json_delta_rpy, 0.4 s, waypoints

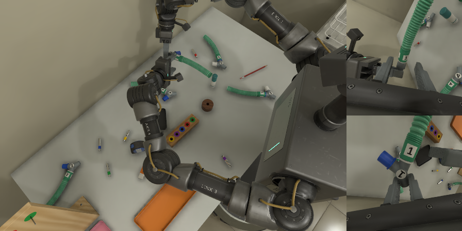R 634 -222 211, -12 45 -88, -27 84 47, 19. L 578 -168 243, -7 -89 -44, -13 45 -88, 47. Base. Camera 339 402 1076, 16 -38 -91, -93 -37 -1

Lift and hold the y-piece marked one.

{"right": {"position": {"x": -0.2, "y": 0.1, "z": -0.1}, "grip": 0.00}, "left": {"position": {"x": -1.4, "y": -23.9, "z": -10.6}, "rotation": {"roll": 0.5, "pitch": -0.4, "yaw": 0.5}}, "base": {"forward": 0.1, "left": 0.0, "turn_left": 0.0}}
